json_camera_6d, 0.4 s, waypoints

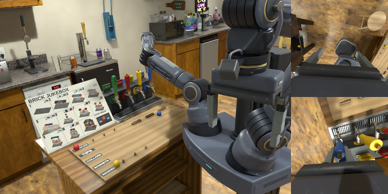R 29 -185 1610, 9 92 38, -84 27 -47, 32. L 187 63 454, 9 92 38, -72 -21 66, 110. Base. Camera 674, -8 -92 -38
{"right": {"position": [0.029, -0.185, 1.610], "rotation": [0.533, 0.278, -0.799, -0.842, 0.270, -0.468], "gripper": 0.032}, "left": {"position": [0.187, 0.063, 0.454], "rotation": [-0.686, 0.332, -0.648, -0.723, -0.205, 0.660], "gripper": 0.110}, "base": [0.000, 0.000, 0.000]}

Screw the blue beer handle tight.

{"right": {"position": [0.028, -0.185, 1.609], "rotation": [0.254, 0.345, -0.903, -0.963, 0.174, -0.205], "gripper": 0.043}, "left": {"position": [0.187, 0.063, 0.454], "rotation": [-0.686, 0.333, -0.648, -0.723, -0.206, 0.660], "gripper": 0.110}, "base": [0.000, 0.000, 0.000]}
